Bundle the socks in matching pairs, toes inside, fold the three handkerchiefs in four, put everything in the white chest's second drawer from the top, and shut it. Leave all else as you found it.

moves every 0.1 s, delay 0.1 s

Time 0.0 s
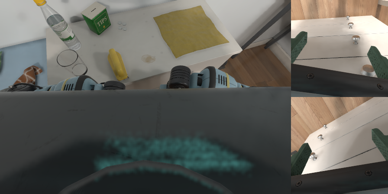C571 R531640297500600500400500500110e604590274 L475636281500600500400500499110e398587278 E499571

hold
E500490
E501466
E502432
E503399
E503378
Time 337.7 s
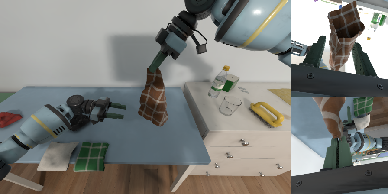C540 R506544339447585501499500400002e591521291 L478594337598516490510500599045e388585272 E500540

L519493499502511511500
L519494499502511510500
L519498498501507506500e515489516
L519503496e509497507
L517506495
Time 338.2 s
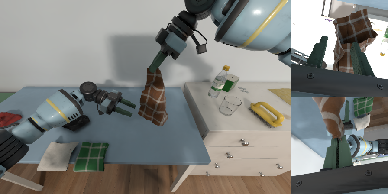C540 R506544339447585501499500400002e591521291 L488592336591532475527500596042e398577283 E500540

L517506495
L518507495
L517505495
L511503497
hold
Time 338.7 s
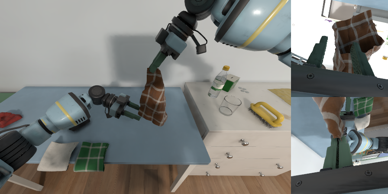C540 R506544339447585501499500400002e591521291 L497595333592531475527500596042e401580284 E500540

hold
hold
hold
hold
hold
hold
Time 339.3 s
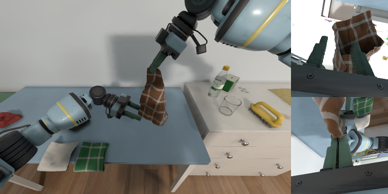C540 R506544339447585501499500400002e591521291 L497595333592531475526500596042e402580284 E500540

hold
L500500499500500500460
L500500499500500500460
L500500500500500500461
hold
hold
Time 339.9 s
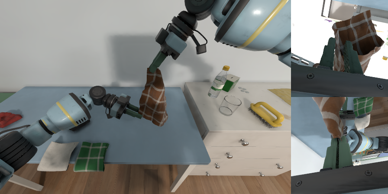C540 R506544339447585501499500400002e591521291 L497595333592531475526500596010e402580284 E500540

hold
hold
hold
hold
hold
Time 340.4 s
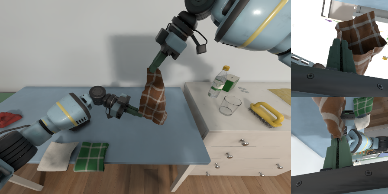C540 R506544339447585501499500400002e591521291 L497595333592531475526500596002e402580284 E500540

hold
hold
hold
hold
hold
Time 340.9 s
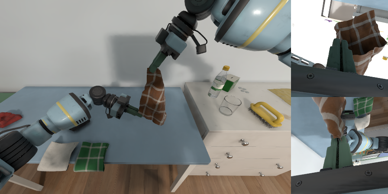C540 R506544339447585501499500400002e591521291 L497595333592531475526500596002e402580284 E500540

hold
hold
hold
hold
hold
R506501501501500503500 L493499502501498507500
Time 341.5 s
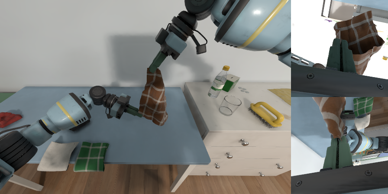C540 R506544339447585501499500400002e591521291 L497595333592531475526500596002e402580284 E500540

R513503502501501506500 L485497503503496514500
R518505503501501508500 L481493504504495517500e481471502
R519506502501501508500 L481493504503495518500e483469502
R519508502501501507500 L480490505503495518500e487469503
R519511502501501507500 L480488505503495517500e489471502
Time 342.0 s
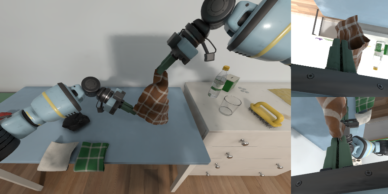C540 R514546340437578503497502400002e600526289 L489593335582555484519501598002e395570285 E500540

R518514502501501508500 L480485505504496517500
R518516501501501508500 L480483505504496517500
R517518501501501507500 L482481505503495518500
R515519501501501507500e518516489 L484480505503495518500
R512520501501501508500 L487478506503495517500
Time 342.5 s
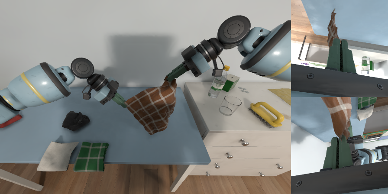C540 R523554341427568506495503400002e612537283 L479584338561579495510499600002e391554286 E500540

R510521501501501508500 L490478506503495517500
R507522501501501507500 L492479506503495518500
R506519502501501507500 L494479506504495518500
R504517502501501507500 L495481505504495517500
R502516501501501507500 L497483505503496516500e517473505
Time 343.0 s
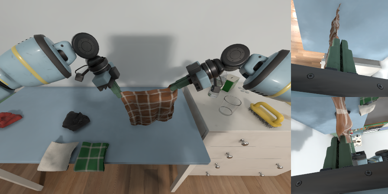C540 R527566341419557509493504400002e619547278 L474573341533594505502494600002e397539290 E500540

R501510501 L498490503502497510500
L499496501
R500499500500500500500
R500500500
hold
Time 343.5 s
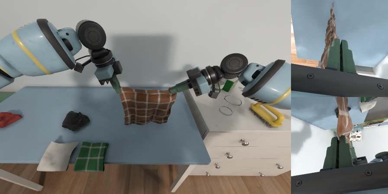C540 R527569341416553509492505400002e621552277 L474568342521597509499491600002e402531291 E500540

hold
hold
hold
hold
hold
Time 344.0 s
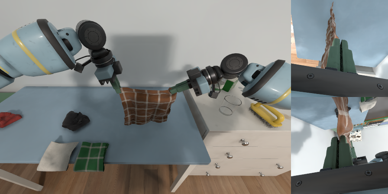C540 R527569341415553509492505400002e620552277 L474568342521597509499491600002e402531291 E500540

hold
hold
hold
hold
hold
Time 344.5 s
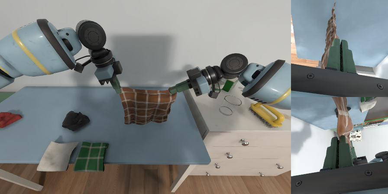C540 R527569341415553509492505400002e620552277 L474568342521597509499491600002e402531291 E500540

hold
hold
hold
hold
hold
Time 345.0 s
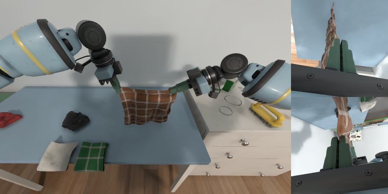C540 R527569341415553509492505400002e620552277 L474568342521597509499491600002e402531291 E500540

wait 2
R498499508499499498500e493494506 L498501509499501501500
R495499517499498496500e484491514 L495501517497501501500
R494499522499498494500 L494501521497501501500
R494501521498498494500 L494502521497500501500
R494498520498498495500 L494500520498500501500
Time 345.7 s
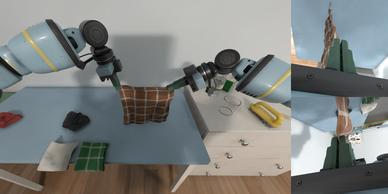C540 R526569347418556506495503400002e615550282 L472569348520598505500495600002e406531293 E500540

R494499520498498495500 L494500520498501502500
R494499520499499495500 L494500521498501502500
R494500521499499495500 L494501521498500501500
R496504521501501494500 L497505520501499501500
R499509520503503493500 L499509520504499501500
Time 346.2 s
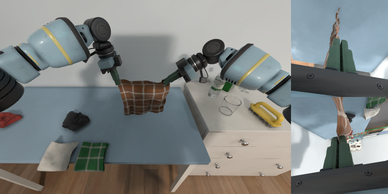C540 R522568358423563501498500400002e601546291 L469569359518598500501500600002e416531297 E500540

R501511520504504492500 L500511520506499500500
R501512518504505493500e491493503 L500512518507499500500
R500513505505505494500 L499513505507499500500
R500515491506505496500 L499515491507498500500
R501515483506506497500 L499515483508498500500e466506491
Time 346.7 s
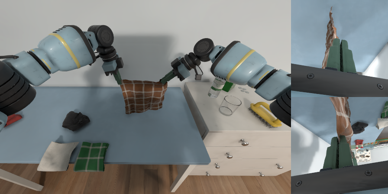C540 R522574367432572511492507401002e595543293 L469575367517598510500490600002e418534297 E500540

R502515481506506497500 L500515481508499500500e469503490
R501515481506505497500 L499515481508499500500
R501516481505505497500 L499515481507499500500
R501517480504504497500 L499516480505499499500
R500514480503503498500 L500514480504499499500
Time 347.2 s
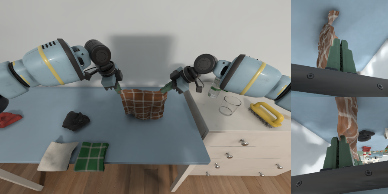C540 R522583358438574525483519403002e608545287 L469584358517596524498476597002e403538293 E500540

R500514480502502499500 L499514480503499500500
R501514480502502499500 L499514480503499500500
R501514480503502499500e512499491 L499514480503499500500
R500514480503502499500e512498491 L500514480503499500500
R501514480502502499500 L500514481503499500500
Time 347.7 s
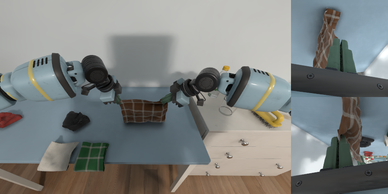C540 R522590348441574532479525405002e614545282 L469591348517594531496469595002e395541289 E500540

R501514481502502499500 L499514481503500500500
R500514481502502499500 L499513481503500500500
R500515480502502499500 L500514480503499500500e491503494
R501515479502502499500 L500514479503499500500
R501516478503502499500 L499515477503500500500
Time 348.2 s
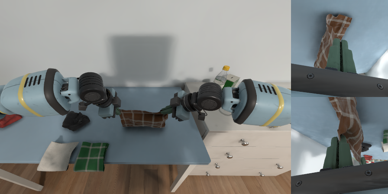C540 R522597337443573538476529407002e619547278 L469599338517592537495464593002e389544286 E500540

R500516477503502498500 L499516477503500500500
R500516477 L499516477503499500500
R500516477502501498500 L499516477503499500500
R501516477502502499500e504511494 L500516476
R501515477502502499500 L500516477503500501500
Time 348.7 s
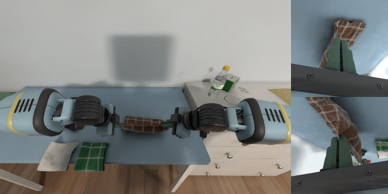C540 R522606325446573542474534409002e622553275 L469607325517589542494458591002e385549282 E500540

R501515476502502498500 L499516477503499501500
R500516475502501498500 L499515476502499500500
R500514475501501498500 L499514475e497508497
R500514475501501498500 L499513474501500500500
R501514476 L500513475
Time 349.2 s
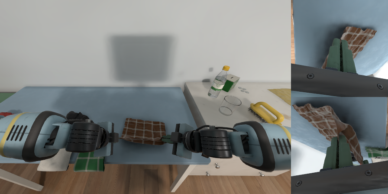C540 R521614312449572546472537411002e624560272 L468615313516588545493455589002e384555280 E500540

R501514475501500498500 L500513475
R501512477e499510496 L499513477
R500507485 L499508485
L499503495501500500500
R501501500500501499500
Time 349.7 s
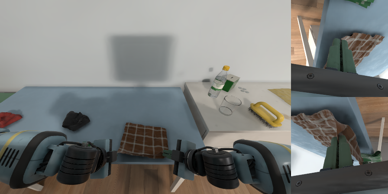C540 R521620301451573547473539412002e624567269 L468621301516587546493454589002e383560279 E500540

hold
L500499500
R500499501 L500499501
R500494503498499500500 L500494505497500501500
R501488505495498500500 L501489510494501501500
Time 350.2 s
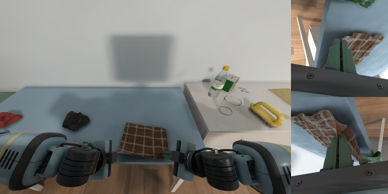C540 R521620300451573547473539412002e624567270 L468621301516587546493454589002e383561279 E500540

R501485506494497500500 L502487513493502501500
R500486507494497500500 L502487513493503501500
R500489509493497499500 L502489514492503500500
R501491512492496499500 L502491517490503500500
R501492513491495500500 L502492518490503500500
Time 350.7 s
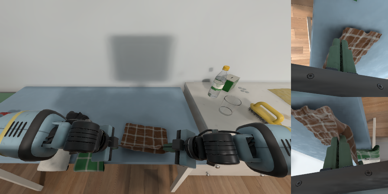C540 R521614304449578536478528407002e624558272 L469615308517593533498467594002e384554281 E500540

R502492514491496501500 L502492518490503501500e507488507
R502495513492496500500 L502495516491503500500e506490506
R502498512493496500500 L502498514492503500500
R501500512493497500500e495492506 L500501513492502501500
R500500512494497500500e495494506 L501500514493502501500
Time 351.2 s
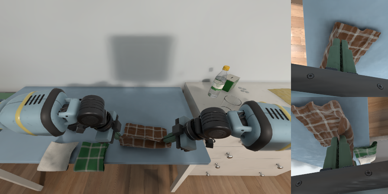C540 R522611311446582520485514402002e623551274 L470613316518597515503484599002e387549284 E500540

R501500512494497500500e494496506 L501500514493502500500
R501500512493497501500e494499506 L501501513492502500500
R501502513493497501500e494501506 L501503513492502501500
R501505513494497501500 L501505513493502501500
R501506512494497500500 L501505514493503501500
